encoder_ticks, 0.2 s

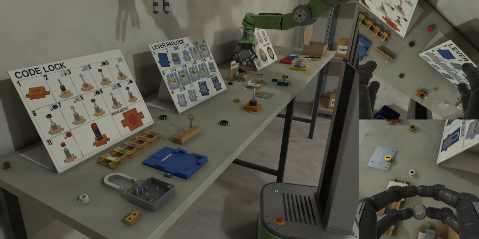R joints 35 -35 77 47 84 -135 26, 381 -242 117, 6 61 -79, 99 -11 -1, 0, tips 18 -9 130, 18 4 130, -18 17 130, -18 -17 130. L joints 8 56 44 13 119 149 -141, 672 279 403, 0 1 -100, 31 -95 0, 126, tips 18 74 147, 18 -74 147, -18 -74 147, -18 74 147. Torso joints 833. Base. Camera 338 1395 455, 21 -90 -38, -97 -23 0
2447,1646,2922,2584,3009,512,2345,0,18,-9,130,18,4,130,-18,17,130,-18,-17,130,2137,2680,2554,2200,3402,3740,446,126,18,74,147,18,-74,147,-18,-74,147,-18,74,147,833,0,0,2048

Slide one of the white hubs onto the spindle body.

2337,1651,2911,2596,2985,574,2360,0,18,-8,130,18,2,129,-18,15,130,-18,-14,130,2137,2679,2556,2200,3402,3740,445,126,18,74,147,18,-74,147,-18,-74,147,-18,74,147,833,0,0,2048
